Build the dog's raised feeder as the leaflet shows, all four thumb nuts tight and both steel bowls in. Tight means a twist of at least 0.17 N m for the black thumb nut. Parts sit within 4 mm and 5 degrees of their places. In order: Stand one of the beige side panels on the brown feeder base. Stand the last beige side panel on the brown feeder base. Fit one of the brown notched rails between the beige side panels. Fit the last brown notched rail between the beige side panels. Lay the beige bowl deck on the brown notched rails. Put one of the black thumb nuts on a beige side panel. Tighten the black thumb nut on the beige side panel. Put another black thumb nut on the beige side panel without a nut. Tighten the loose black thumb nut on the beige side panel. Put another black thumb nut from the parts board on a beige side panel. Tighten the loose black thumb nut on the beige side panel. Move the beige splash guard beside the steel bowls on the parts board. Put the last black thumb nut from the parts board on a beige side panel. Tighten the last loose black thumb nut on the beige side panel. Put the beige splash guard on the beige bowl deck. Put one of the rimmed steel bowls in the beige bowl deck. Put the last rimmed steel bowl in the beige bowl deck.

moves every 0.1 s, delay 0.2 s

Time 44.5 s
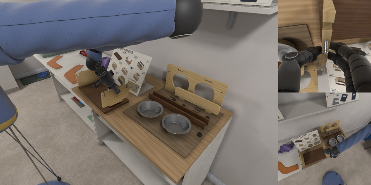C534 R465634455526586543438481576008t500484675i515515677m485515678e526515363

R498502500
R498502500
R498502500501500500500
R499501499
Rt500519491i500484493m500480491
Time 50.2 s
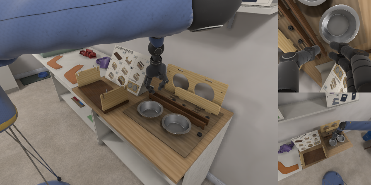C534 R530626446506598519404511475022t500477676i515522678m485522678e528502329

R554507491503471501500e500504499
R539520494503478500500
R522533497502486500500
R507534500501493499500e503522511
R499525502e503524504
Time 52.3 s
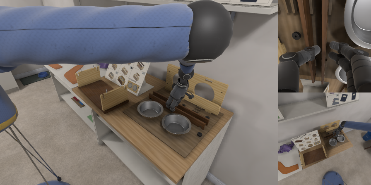C534 R556656443493597522427510433022t500477676i515522678m485522678e530519332

hold
R499498500t500504500i500496500m500495500
hold
Rt500504500i500496500m500494500
Rt500505500i500496500m500494500
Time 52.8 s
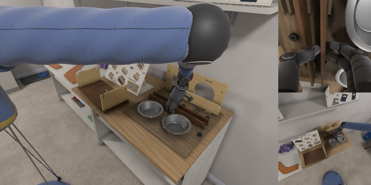C534 R556658443493597522427510433021t500478676i515521678m485521678e530520333

Ri500496500m500494500
Rt500505500i500496500m500494500
Rt500499500i500495500m500499499
Ri500495500
Ri500495500
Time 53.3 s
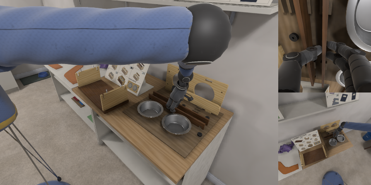C534 R556658443493597522427510433008t500483677i515515678m485513679e530520333

Rt500503499i500499500m500498500
Rt500509497i500498498m500495498
Rt500513495i500495497m500492497
Rt500513495i500492496m500491496
R499497500
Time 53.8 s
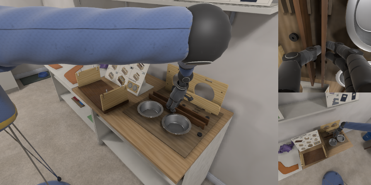C534 R556658443493597522427510433007t500483677i515512678m485512678e530520333

R499493500499500500500t500511496m500490497
R499489500499500501500
R498483500499499501500
R498477500499499501500
R498470500498500502500
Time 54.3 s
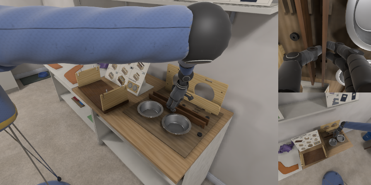C534 R556657443493597521427509432005t500484676i515512678m485512678e530519333

R498468499498500502500
R498471499
R498479498498499501500
R498487499
hold
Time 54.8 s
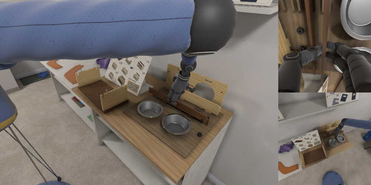C534 R555643443490598519427506432005t500484676i515512678m485512678e529514331

hold
hold
hold
R488496506t500513494i500490496m500488494
R475493514501501499500t500521490i500484493m500482491e499497508
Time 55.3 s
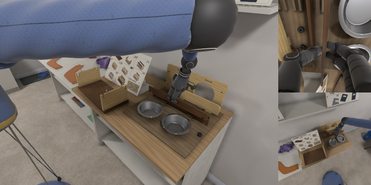C534 R555641443489598518428504431005t500484676i515512678m485512678e529512332

R461490522501501498500t500523488i500482492m500480490
R453487526501501497500
R448485529502500497500t500523489
R446487530502501498500e499495521
R446487531502501498500
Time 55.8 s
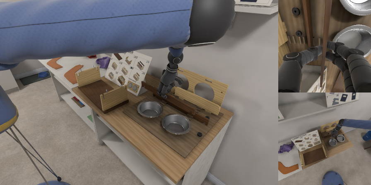C534 R539637453493598520427508432004t500485676i515512677m485511678e529511335

R445487531502501498500
R445488530502500498500
R446487530502500498500e496496531
R446487530502500498500e495494533
R446486531503501498500e493496537
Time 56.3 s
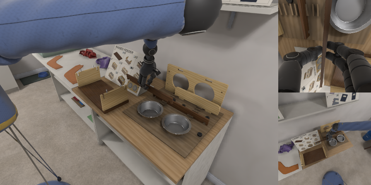C534 R511631469497597523427514433004t500485676i515512677m485511678e528508347

R445486531503501498500e492497538
R446487530503500499500e490495539
R445487531503500499500e489496540
R446487531503501499500e487497542
R446487530503501499500e485495542
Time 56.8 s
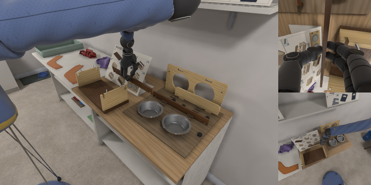C534 R483625486501596527427519435004t500485676i515512677m485511678e524504367

R446487530504500499500e481495545
R447487529504500499500
R450489527503500499500
R460499522502500499500
R471510516502500499500
